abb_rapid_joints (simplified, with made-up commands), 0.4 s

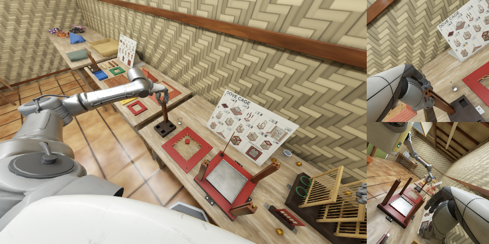R joints 88 130 -110 120 161 -56 -94, 323 -465 326, 14 31 -94, 38 86 34, 44, tips 14 21 134, 25 81 135, 7 81 135, -11 81 131. L joints 37 67 -43 110 60 -53 21, 652 330 221, 1 0 -100, -88 47 -1, 18, tips 16 -36 136, 25 -70 137, 7 -70 138, -11 -82 131. Torso joints 820. Base. Camera 127 23 734, 61 20 -77, 31 -95 0
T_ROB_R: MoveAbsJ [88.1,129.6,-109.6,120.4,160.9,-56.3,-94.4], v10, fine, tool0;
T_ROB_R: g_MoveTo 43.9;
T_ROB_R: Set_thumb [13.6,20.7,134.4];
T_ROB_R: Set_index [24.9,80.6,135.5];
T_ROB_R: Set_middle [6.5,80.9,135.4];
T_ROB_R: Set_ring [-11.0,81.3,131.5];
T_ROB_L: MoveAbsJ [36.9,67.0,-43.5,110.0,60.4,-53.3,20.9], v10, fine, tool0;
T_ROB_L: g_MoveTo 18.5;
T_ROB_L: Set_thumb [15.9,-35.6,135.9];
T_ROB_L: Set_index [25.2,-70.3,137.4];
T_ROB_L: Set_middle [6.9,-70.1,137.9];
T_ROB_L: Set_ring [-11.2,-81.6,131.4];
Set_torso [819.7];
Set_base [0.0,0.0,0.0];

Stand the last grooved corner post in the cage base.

T_ROB_R: MoveAbsJ [88.1,129.7,-109.6,120.4,160.9,-56.3,-94.5], v10, fine, tool0;
T_ROB_R: Set_thumb [13.5,20.6,134.4];
T_ROB_R: Set_index [24.9,79.9,135.5];
T_ROB_R: Set_middle [6.5,80.3,135.5];
T_ROB_R: Set_ring [-11.0,82.0,131.4];
T_ROB_L: MoveAbsJ [40.0,69.3,-42.0,112.4,64.7,-56.5,20.6], v100, fine, tool0;
T_ROB_L: g_MoveTo 3.5;
T_ROB_L: Set_thumb [20.7,-59.1,128.5];
T_ROB_L: Set_index [23.9,-60.0,134.7];
T_ROB_L: Set_middle [6.4,-59.2,133.9];
T_ROB_L: Set_ring [-11.2,-81.5,131.3];
Set_base [0.1,-0.1,0.0];
